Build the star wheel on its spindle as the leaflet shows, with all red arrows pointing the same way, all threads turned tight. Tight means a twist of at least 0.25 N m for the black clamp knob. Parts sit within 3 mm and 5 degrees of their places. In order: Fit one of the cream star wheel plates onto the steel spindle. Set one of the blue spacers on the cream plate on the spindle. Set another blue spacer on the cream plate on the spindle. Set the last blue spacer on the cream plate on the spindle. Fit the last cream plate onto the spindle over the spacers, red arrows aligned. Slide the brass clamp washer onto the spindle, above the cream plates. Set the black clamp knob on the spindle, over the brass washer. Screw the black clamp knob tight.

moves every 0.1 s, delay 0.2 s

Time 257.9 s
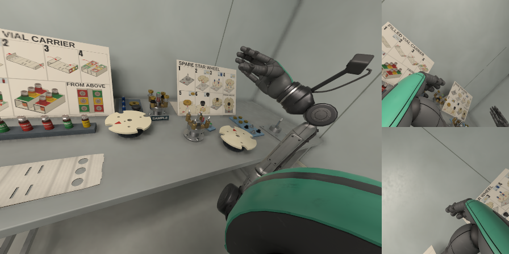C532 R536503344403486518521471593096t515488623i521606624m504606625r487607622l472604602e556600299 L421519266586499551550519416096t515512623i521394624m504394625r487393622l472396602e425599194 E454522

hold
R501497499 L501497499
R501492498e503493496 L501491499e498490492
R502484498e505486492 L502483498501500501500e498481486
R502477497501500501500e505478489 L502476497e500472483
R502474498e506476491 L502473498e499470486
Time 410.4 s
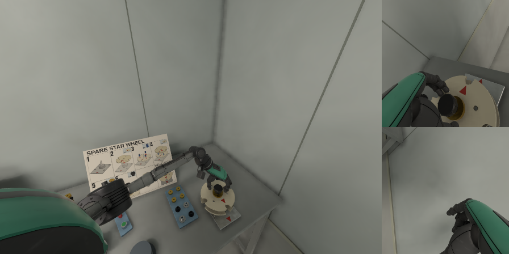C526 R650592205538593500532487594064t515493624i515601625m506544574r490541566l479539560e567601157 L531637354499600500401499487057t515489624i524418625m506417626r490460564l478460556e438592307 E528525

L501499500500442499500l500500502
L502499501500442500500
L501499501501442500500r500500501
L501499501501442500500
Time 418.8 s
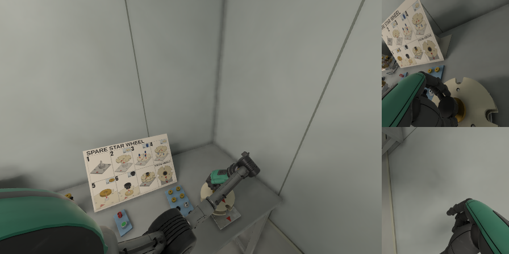C526 R649591205538593500532487594064t515493624i515601625m506544574r490541566l479539560e566601157 L532636354500600500586500449038t515481625i523428626m507428626r490460566l479461560e486598290 E528525

L499500500500553500500t502466488i499515495m499515494l501500497
L499500499500554500500t500473492i499510497m500511496r500500497
L499499500501555500500t499475493i499509498m500510497r500500497l501499497
L499499500501555500500t498478494i498509498m500509497
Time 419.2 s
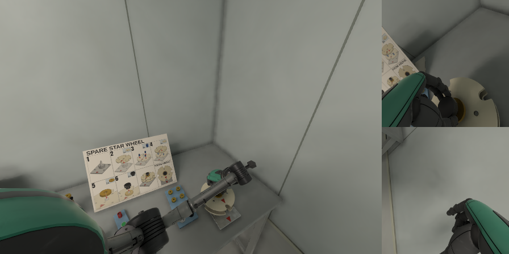C526 R649591205538593500532487594064t515493624i515601625m506544574r490541566l479539560e567601157 L532636354500600500536500407034t517479624i524431625m506430625r490460563l479461557e465604294 E528525

L499499500501555500500t498480495i498508499m500508498r500500497
L499499500500555500500t498482496i499507499m500507498r500500497l500500498
L499499500500555500500t497484496l500500498
L499499500500554500500t497486497i499506498m500507498r500499498l500500498
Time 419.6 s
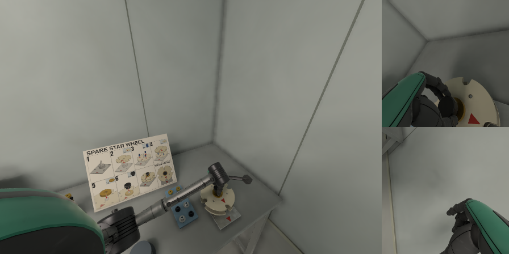C526 R649592205538593500532487594064t515493624i515601625m506544574r490541566l479539560e566601157 L532636354500600500463500407035t517479624i524430625m506429625r490460560l479460554e446603297 E528525

L499499500500554499500t497487497m500507498r500499498l500499498
L499499500500554499500t497485497
L498499501500555499500t498481495i499508498m500509497r499499499
L499499501500555500500t499476493i499511497m500512496l500499499
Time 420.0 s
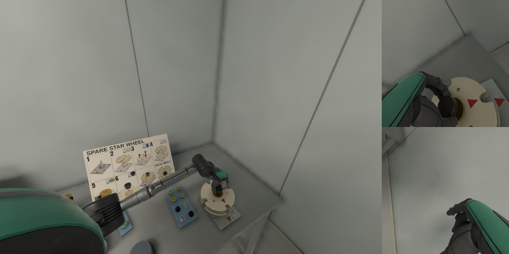C526 R649591205538593500532487594064t515493624i515601625m506544574r490541566l479539560e567601157 L532637353499600500410499457035t515479624i523430625m506428625r491460557l479459552e437596303 E528525

L499499501500555500500t500475493r499498499
L499499501500554500500t500474492i499513497m500513495
L500499501499554500500t500473492m500514495
L500499501500555500500t500474492i498512497
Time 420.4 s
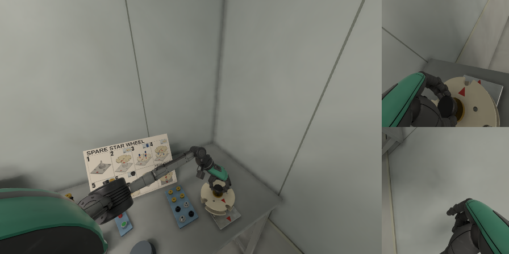C526 R649591205538593500532487594064t515493624i515601625m506544574r490541566l479539560e567601157 L532637353499600500404499529034t515478624i524430625m506428625r490458556l478458551e446589311 E528525

L500500500500555500500m499513496
L500499500500547500500t500476493i498511497
L501499500499528500500t500477494i498510498m499512497
Lt500478494
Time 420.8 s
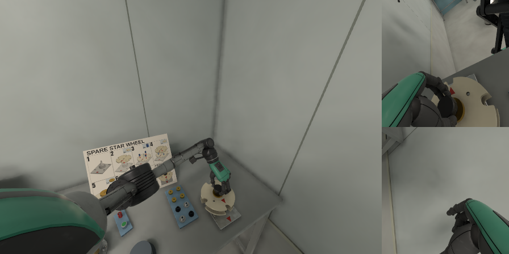C526 R649591205538593500532487594064t515493624i515601625m506544574r490541566l479539560e567601157 L531637354500600500447500585034t515479624i524430625m506428625r490458556l478458551e467579316 E528525

L501499499500502500500t499478494m500511497
Lt498479495i499509498m500510497
L501499500t498480495
Lt499481495i499508498m501509497
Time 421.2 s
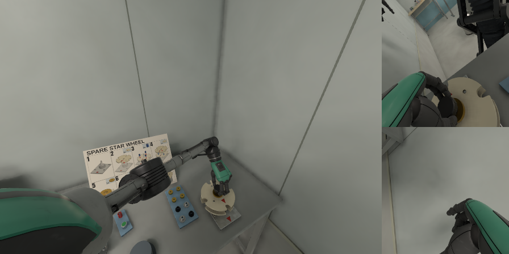C526 R650591205538593500532487594064t515493624i515601625m506544574r490541566l479539560e567601157 L531636353500600499455501589035t515479624i523430625m506429625r490458556l478458551e471577316 E528525

hold
Lt499484497i499506499m500507498
L501499500501507500500t499493499i500503500m500503499
L501500500501514500500t500501500i500499500m499500500
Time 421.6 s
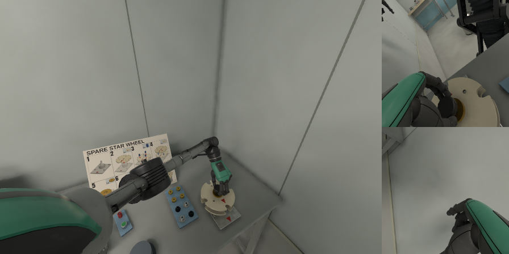C526 R649591205538593500532487594064t515493624i515601625m506544574r490541566l479539560e567601157 L531636353500600499455501589035t515480624i524430625m507429625r490458556l478458551e471576316 E528525

L501500500500514500500i500499500m500499500
L501500500500509501500t499501500i500498500m500498500
L501500500500490501500t499501500i500498500m500497500
L500499500500469500500t499504500i500495500m500495500e455523503
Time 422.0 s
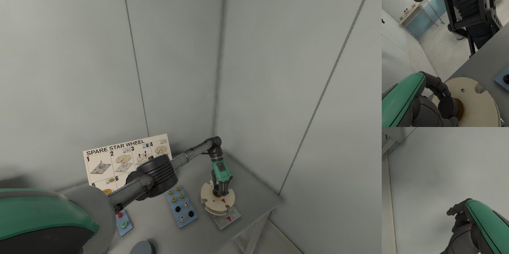C526 R649592205538593500532487594064t515493624i515601625m506544574r490541566l479539560e566601157 L531636354500600500469500595039t516482624i524428625m506427625r490458556l478458551e477573316 E528525

L498500500500454499500t499508500i500491500m500492500r500502503l501502503
L498499499500447499500t500507500i500491500m500493500r500502506l500502505
L499499499499443499500t500504500r500502505l500501504
L500499499499442499500l500500502
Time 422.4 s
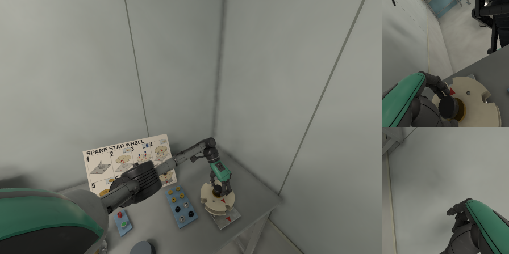C526 R650591205538593500532487594064t515493624i515601625m506544574r490541566l479539560e567601156 L532637353499600500425499566054t515489625i524420625m506420625r490459559l479460553e458583315 E528525

L501499499500442499500t500499500r500500502l501500502
L502499499500442499500r500500502
L502499499500442499500
L501500500500442499500r500500502l500500502
